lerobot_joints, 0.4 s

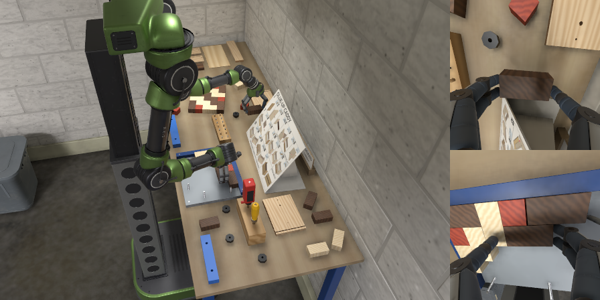R joints -25 -24 102 50 -64 98, 271 -29 57, -1 15 -99, -1 -99 -15, 89, tips 0 -53 145, 12 53 147, -12 53 147. L joints 16 2 88 14 -52 159, 534 328 99, 1 0 -100, 100 -1 1, 75, tips 0 47 145, 12 -45 147, -12 -45 147. Torso joints 841. Base. Camera 10 -1201 1345, 17 70 -69, 97 -23 0
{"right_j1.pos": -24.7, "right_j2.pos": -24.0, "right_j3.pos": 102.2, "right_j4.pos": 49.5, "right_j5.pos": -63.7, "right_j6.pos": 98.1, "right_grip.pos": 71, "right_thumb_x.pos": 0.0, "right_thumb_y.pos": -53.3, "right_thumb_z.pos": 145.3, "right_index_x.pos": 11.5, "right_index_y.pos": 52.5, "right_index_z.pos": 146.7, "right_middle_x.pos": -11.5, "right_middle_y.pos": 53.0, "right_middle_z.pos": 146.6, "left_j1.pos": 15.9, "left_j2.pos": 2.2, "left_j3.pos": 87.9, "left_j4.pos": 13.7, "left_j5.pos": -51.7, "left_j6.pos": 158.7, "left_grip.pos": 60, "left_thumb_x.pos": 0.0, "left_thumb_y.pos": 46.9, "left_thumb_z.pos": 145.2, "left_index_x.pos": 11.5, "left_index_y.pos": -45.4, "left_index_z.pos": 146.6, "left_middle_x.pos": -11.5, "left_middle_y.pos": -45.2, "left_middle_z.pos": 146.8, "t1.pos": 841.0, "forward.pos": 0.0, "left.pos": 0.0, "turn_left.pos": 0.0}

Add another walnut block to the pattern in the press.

{"right_j1.pos": -25.3, "right_j2.pos": -23.6, "right_j3.pos": 101.8, "right_j4.pos": 49.5, "right_j5.pos": -63.3, "right_j6.pos": 98.6, "right_grip.pos": 70, "right_thumb_x.pos": 0.0, "right_thumb_y.pos": -53.6, "right_thumb_z.pos": 145.2, "right_index_x.pos": 11.5, "right_index_y.pos": 52.6, "right_index_z.pos": 146.7, "right_middle_x.pos": -11.5, "right_middle_y.pos": 51.8, "right_middle_z.pos": 146.6, "left_j1.pos": 11.8, "left_j2.pos": -15.7, "left_j3.pos": 106.5, "left_j4.pos": 18.1, "left_j5.pos": -54.4, "left_j6.pos": 151.6, "left_grip.pos": 48, "left_thumb_x.pos": 0.0, "left_thumb_y.pos": 39.0, "left_thumb_z.pos": 145.2, "left_index_x.pos": 11.5, "left_index_y.pos": -39.3, "left_index_z.pos": 146.6, "left_middle_x.pos": -11.5, "left_middle_y.pos": -39.1, "left_middle_z.pos": 146.7, "t1.pos": 841.1, "forward.pos": -0.1, "left.pos": 0.0, "turn_left.pos": 0.0}
